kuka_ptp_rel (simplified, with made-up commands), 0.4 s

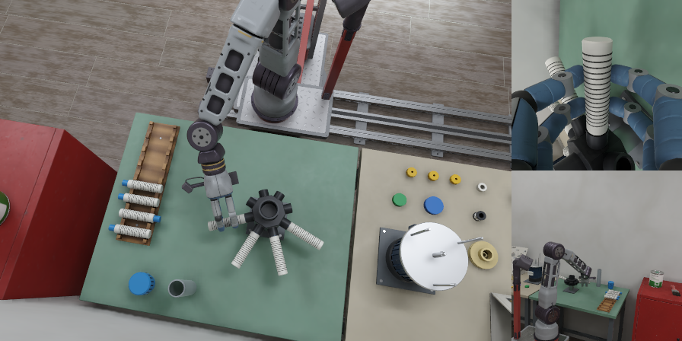R joints 22 0 129 76 36 74, 818 -59 846, 72 31 -62, -56 -26 -79, 19, tips 19 -16 145, 18 18 145, -18 17 146, -18 -17 146. Torso joints 99. Base. Camera 963 46 1804, -30 -5 -95, -17 99 0

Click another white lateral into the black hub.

PTP_REL {A1 1.45, A2 -1.66, A3 0.20, A4 -2.37, A5 1.49, A6 1.84}
GRIP(20.5)
SET_thumb({thumb_x 0.0, thumb_y -3.4, thumb_z -0.3})
SET_index({index_x 0.0, index_y 2.3, index_z 0.0})
SET_middle({middle_x 0.0, middle_y 3.7, middle_z 0.2})
SET_ring({ring_x 0.0, ring_y -2.9, ring_z 0.0})
